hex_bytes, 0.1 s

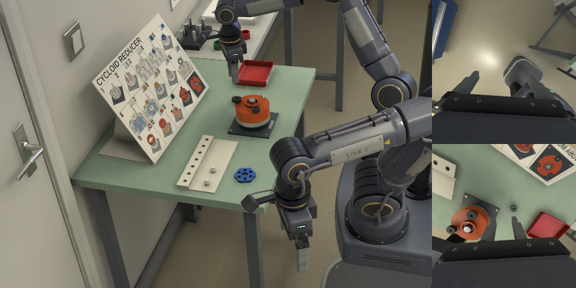R -43 1064 1725, 0 100 0, -22 0 97, 34. L 69 986 928, 0 100 0, -19 0 98, 110. Base. Camera 1186, -6 61 79, 100 9 0

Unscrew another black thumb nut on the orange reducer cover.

8057C98068007FE8EEB1C800800800800800800000800800800
